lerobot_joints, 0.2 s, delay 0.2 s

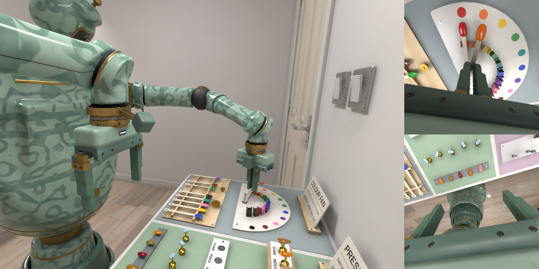R joints 123 40 -103 126 136 -98 113, 385 -141 180, 0 0 -100, 0 -100 0, 110. L joints 100 32 -105 70 122 -91 128, 603 231 45, 0 0 -100, 89 -45 0, 7. Torso joints 273. Base. Camera 653 -420 366, -32 92 -23, 94 34 2
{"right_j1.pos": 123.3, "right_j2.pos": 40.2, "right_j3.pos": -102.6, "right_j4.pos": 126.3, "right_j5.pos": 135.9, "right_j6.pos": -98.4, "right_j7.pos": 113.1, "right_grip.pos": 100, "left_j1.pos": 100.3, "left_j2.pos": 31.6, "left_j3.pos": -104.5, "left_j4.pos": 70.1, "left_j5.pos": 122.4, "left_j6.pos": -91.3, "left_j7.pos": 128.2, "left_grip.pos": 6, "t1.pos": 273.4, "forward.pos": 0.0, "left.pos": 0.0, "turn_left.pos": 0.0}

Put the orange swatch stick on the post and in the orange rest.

{"right_j1.pos": 123.3, "right_j2.pos": 40.2, "right_j3.pos": -102.6, "right_j4.pos": 126.3, "right_j5.pos": 135.9, "right_j6.pos": -98.4, "right_j7.pos": 113.1, "right_grip.pos": 100, "left_j1.pos": 99.7, "left_j2.pos": 31.5, "left_j3.pos": -104.5, "left_j4.pos": 69.8, "left_j5.pos": 121.8, "left_j6.pos": -90.8, "left_j7.pos": 127.9, "left_grip.pos": 6, "t1.pos": 273.4, "forward.pos": -0.1, "left.pos": 0.1, "turn_left.pos": 0.0}
